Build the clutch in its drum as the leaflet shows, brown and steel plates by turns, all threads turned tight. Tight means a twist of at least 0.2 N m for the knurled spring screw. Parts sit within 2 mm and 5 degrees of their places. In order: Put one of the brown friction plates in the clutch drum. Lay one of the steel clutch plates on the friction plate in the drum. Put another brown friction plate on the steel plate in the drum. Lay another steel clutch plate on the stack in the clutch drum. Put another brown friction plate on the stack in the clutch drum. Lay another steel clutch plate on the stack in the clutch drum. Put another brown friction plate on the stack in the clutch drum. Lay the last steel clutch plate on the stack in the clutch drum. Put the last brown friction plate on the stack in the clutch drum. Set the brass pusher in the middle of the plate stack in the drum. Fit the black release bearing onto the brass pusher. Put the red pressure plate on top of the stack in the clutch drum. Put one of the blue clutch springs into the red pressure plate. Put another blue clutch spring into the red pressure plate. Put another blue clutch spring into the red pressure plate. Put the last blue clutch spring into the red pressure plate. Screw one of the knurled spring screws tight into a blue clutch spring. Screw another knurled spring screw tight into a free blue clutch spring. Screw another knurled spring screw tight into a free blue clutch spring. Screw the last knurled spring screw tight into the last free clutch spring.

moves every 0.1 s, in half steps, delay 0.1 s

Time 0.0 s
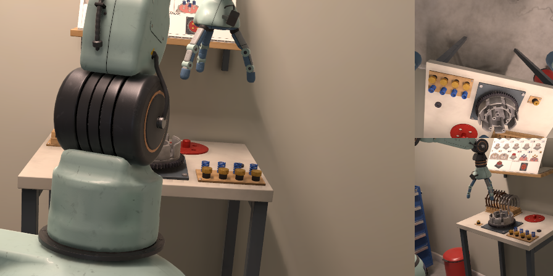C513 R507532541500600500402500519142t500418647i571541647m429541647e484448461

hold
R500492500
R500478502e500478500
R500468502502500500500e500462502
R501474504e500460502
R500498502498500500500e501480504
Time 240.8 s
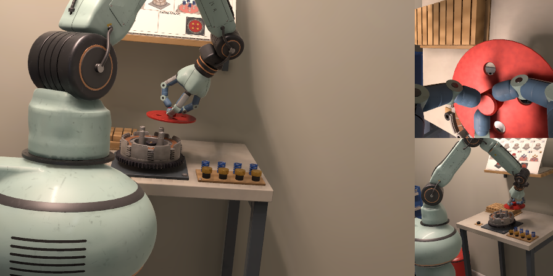C513 R481570620445581521574559467019t500487629i518508632m482508632e477461556

R471498445500458500500
R471500445502458499500
R472504447503460501500
R474508450503462501500
R479512461502470499500
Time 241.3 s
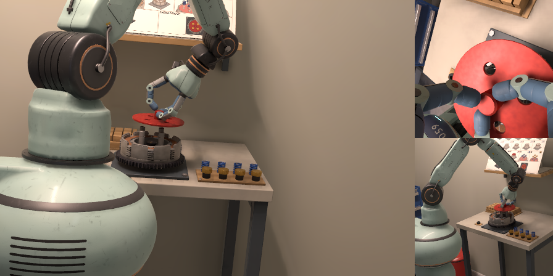C513 R473570604441581501581559498019t500487629i518508632m482508632e475459555

R484514474500478500500
R493512488
R499506498500496500500
R502502499i486496491
hold
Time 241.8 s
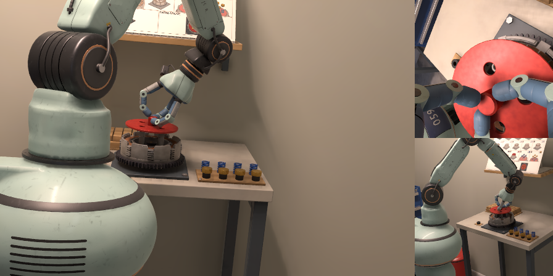C513 R471573599441581493580559510019t500487629i518508632m482508632e474459556

hold
Rm514495491
hold
R499500503500502496500
R500502504499502494500t500503498
R500502504499502494500
R500504504501502493500
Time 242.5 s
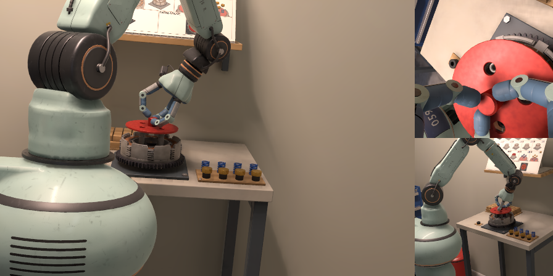C513 R471574600444582493582557509019t500487629i518508632m482508632e473459555

R499506503
R499506498
R500510500
R500510500
R500510500
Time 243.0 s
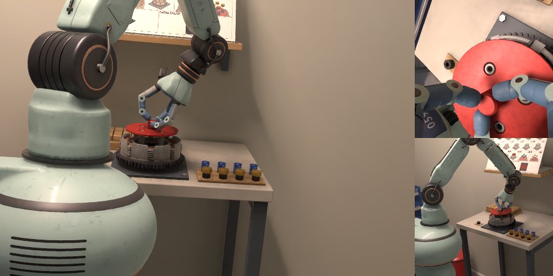C513 R471576600446584494583555508019t500487629i518508632m482508632e472459556

R500510500
R500512500
R500510500
R500510500
R500510500
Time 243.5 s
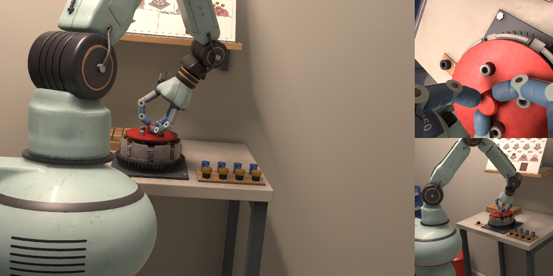C513 R471579600446584494583555508019t500487629i518508632m482508632e473461557

R500510500
R502512499
R502512499
R500510500
R500508500m514495490
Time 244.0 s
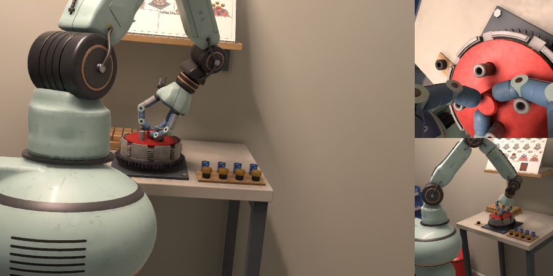C513 R471582600446584494583554508019t500487629i518508632m482508632e474462559

R500508500
hold
R500498500
Rt500504499m514496491
hold
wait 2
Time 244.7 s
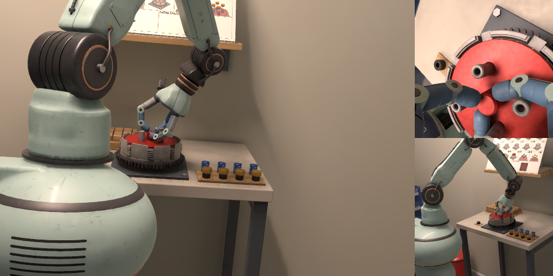C513 R471583600446584494583555508019t500487629i518508632m482508632e474463559

hold
R500502500t500503499i487496492m513496492
Rt500501500i494498497m506498497
Rt500499500i501500500m499500500
Rt500497500i502501500m498501500
R500500500t500495500i504503500m496503500
Rt500490501i506505500m493505500
Rt500491502i505505501m495505501
Rt500493502i503504501
hold
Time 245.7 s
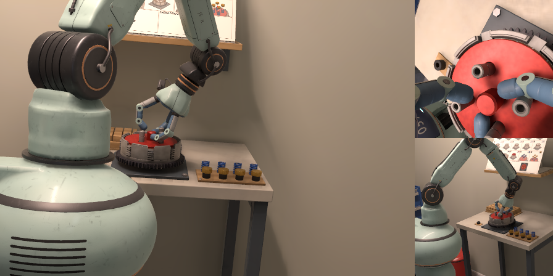C513 R471583600446584494583554508035t500478631i524512632m476512632e474463559

R501498502t500498501m500501500
R501492502i500501500
R500482500
R502470499m501501500
R502460499i499501500
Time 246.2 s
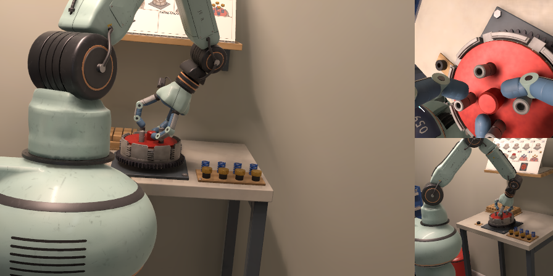C513 R471582600446584494583554508040t500474632i525514633m475513633e474462559

R500454500m501501500
R500460500i498499500m502499500
R500470500
R500484500
hold
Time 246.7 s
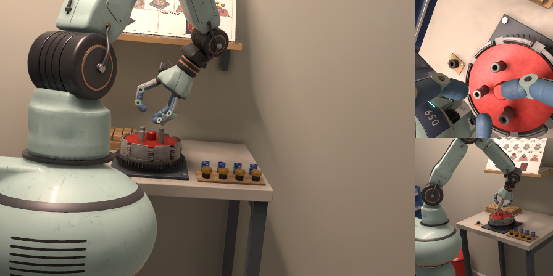C513 R471572600446584494584554508038t500474632i524514633m476514633e471457553

hold
hold
Rt500496503i503502503m497502503
Rt500484511i515509512m485509512
Rt500464516i533519516m467519516
Rt500453511i538521511m462521511
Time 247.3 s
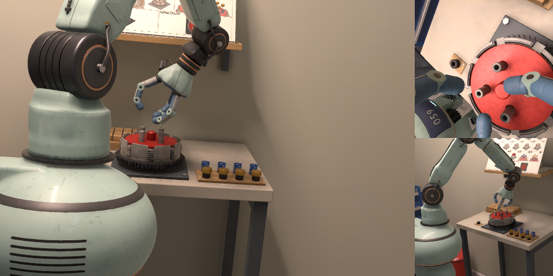C513 R471570600446584494583554508058t500463640i532519641m468519641e471456553

Rt500463503i533519502m467519502
Rt500479497
Rt500492498
hold
Rt500502500i499499499m501499499
R504498500499498498500t500514500i490494500m510494500
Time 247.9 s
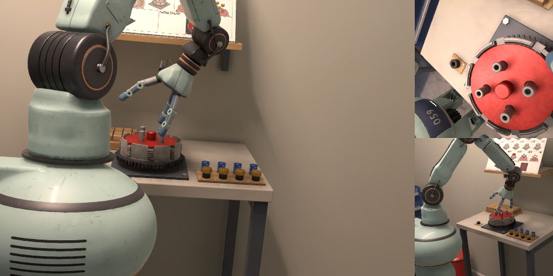C513 R471570600446584494583554508142t500418647i571541647m429541647e471457553

R513498499500496496500t500513500
R516500497502496495500t500510499i491495499m509495499
R518500496503496492500t500506499i492495499m508495499
R524502496504494489500t500504500i491495500m509495500
R534506494503492488500t500505500i490494500m510494500
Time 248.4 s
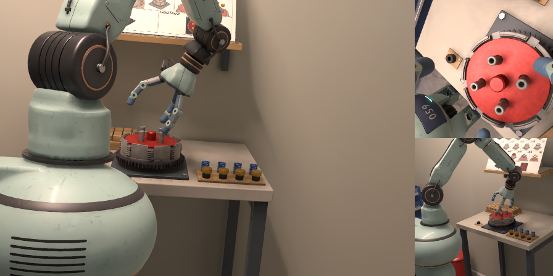C513 R474570600449586494585551511117t500433647i558533647m442533647e471456552

R541508493504490485500t500506500i490494500m510494500
R544510491505488482500t500508500i490494500m510494500
R546512491505488482500t500508500i490494500m510494500
R548514490505488481500t500508500i490494500m510494500
R549518492505488481500t500508500i490494500m510494500
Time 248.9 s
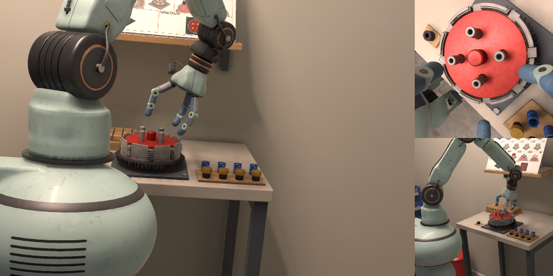C513 R484572598461592493590539520091t500442647i544526647m456525647e472455551

R547520492505488482500t500508500i489494500m511494500
R545522493505488482500t500511500i489494500m511494500
R542524492506488480500t500512500i489494500m511494500
R539528494506488480500t500512500i489494500m511494500
R535530495505488482500t500512500i495497500m505497500
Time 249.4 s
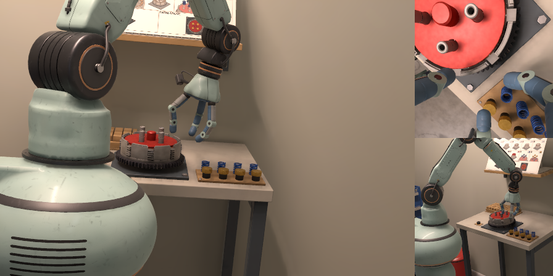C513 R498579595479598495592521533054t500458647i527516647m473516647e474456551

R532530499505490482500t500512500i496497500m504497500
R530530500505492482500t500506500i498499499m502499499
R522524499503492488500t500504499i491495497m509495497
R513520501502494490500t500505500i499500500m501500500
R509516500503496492500t500507498i493496497m507496497
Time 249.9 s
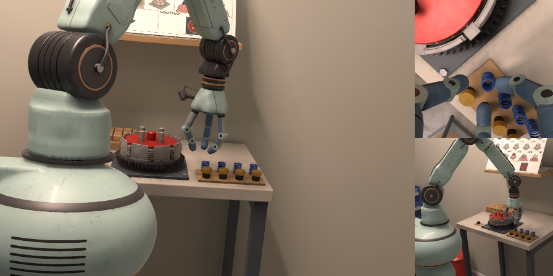C513 R507587595494600498590506542032t500473647i519511646m481511646e475458553

R507516501503498492500t500501500i503502501m497502501
R504510500502498495500t500500501
hold
Ri502501501
Rt500501500
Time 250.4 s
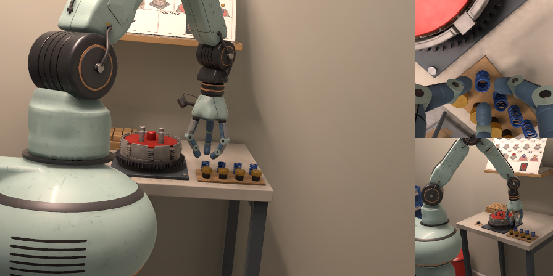C513 R509590595500600500589500545030t500476647i519511646m481511646e476459554

hold
R502506499
R501512497
R500518496
R500524496
R501522497
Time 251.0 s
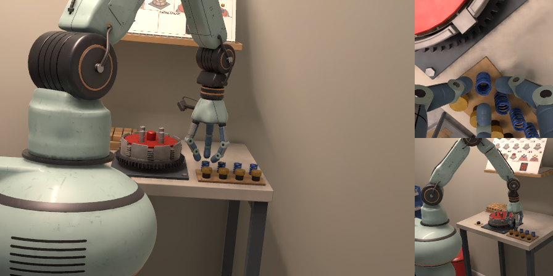C513 R509593594500600500589500545030t500477647i520512647m480511646e477460555

R500516500
hold
hold
R500500500t500503500i498499500m501499501
Rt500506500i496497500m508495501
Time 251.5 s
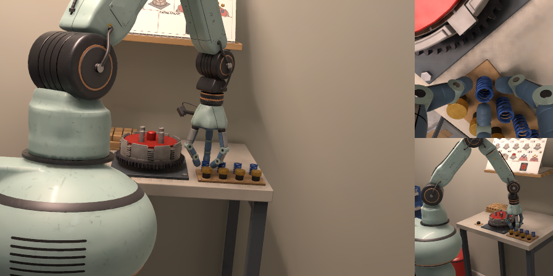C513 R509595594500600500589500545030t500477647i520512647m480511646e478462556

Ri495497500m504497500
Rt500506500i495497500m506497500
Rt500505500i495497500m504498499
Rt500502499i497499499
Rt500504497i493496496m507495496
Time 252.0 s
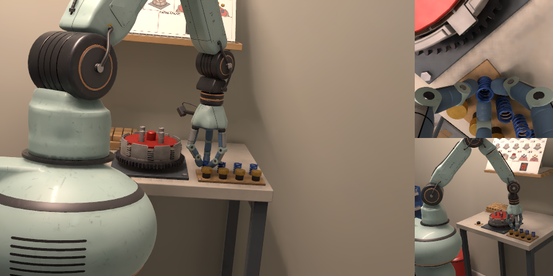C513 R509595594500600500589500545018t500484648i515509648m486509648e478462556

Rt500508495i489494493m511493493
Ri489494494m512493493
hold
Rm511494494
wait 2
R500496500
R498488501
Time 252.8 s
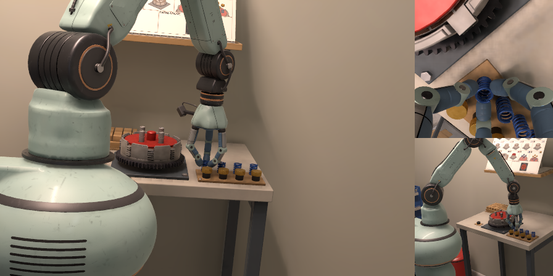C513 R509596594500600500589500545016t500484646i514508646m487507646e478462556

R495474502500498500500
R486462504500492500500
R467448510500482500500
R448438516497474499500
R435432520497466499500
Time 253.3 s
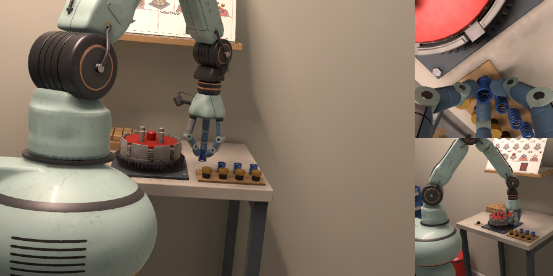C513 R507589595500600500587500549016t500484646i514508646m487507646e473457553

R425430522500462500500
R416438524501460502500
R410450524501458502500
R406468524498458501500
R403484523498460501500
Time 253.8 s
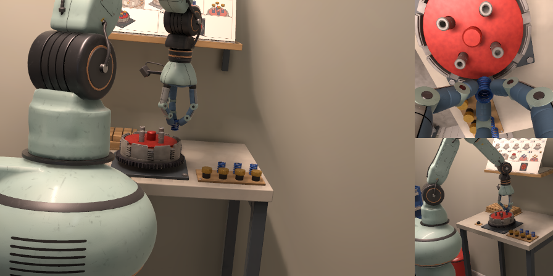C513 R485570601501600500563499577016t500484646i514508646m487507646e458448545

R419500519501468502500
R438508512501476502500
R467510506501486502500
R488508503
hold
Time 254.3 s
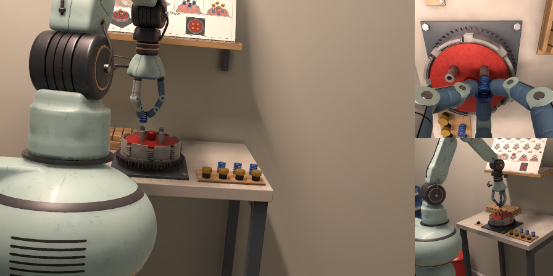C513 R466570605501600500540500591016t500484646i514508646m487507646e451447545

hold
hold
R502502499
R503504501
R504506500
R504508500501500502500
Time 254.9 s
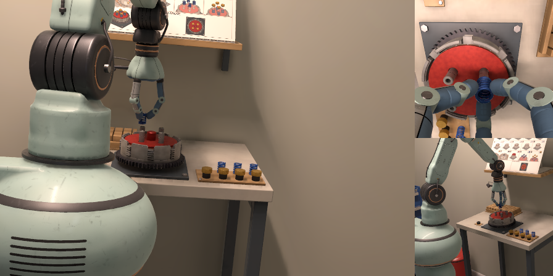C513 R466571605500600500540500592016t500484646i514508646m487507646e451448545

R504510498
R502510499
R500510500
R500512500
R500512500
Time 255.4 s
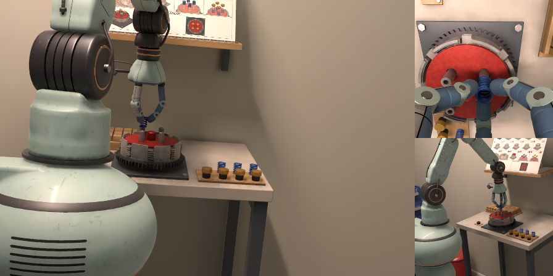C513 R466573605500600500540500592016t500484646i514508646m487507646e452449547

R500510500
R500510500
R500510500
R500510500
R500512500
